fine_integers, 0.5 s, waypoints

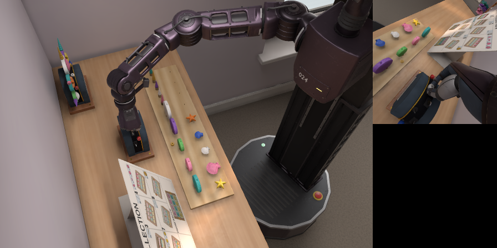R 569 -325 167, -12 -34 -93, 33 87 -36, 1, tips 14 30 104, 13 51 106, 6 38 52, -8 36 47, -18 35 43. Base. Camera 863 303 1215, -34 -42 -84, -77 64 0
56925,-32515,16726,-5414,-29819,5643,148,1445,3010,10449,1296,5080,10565,560,3755,5233,-814,3564,4697,-1844,3508,4261,0,0,0

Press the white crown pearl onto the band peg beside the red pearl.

56954,-32551,16534,-5411,-29816,5641,0,1445,4009,10150,1496,4039,10199,556,3756,5223,-825,3488,4753,-1818,3511,4256,-7,10,6
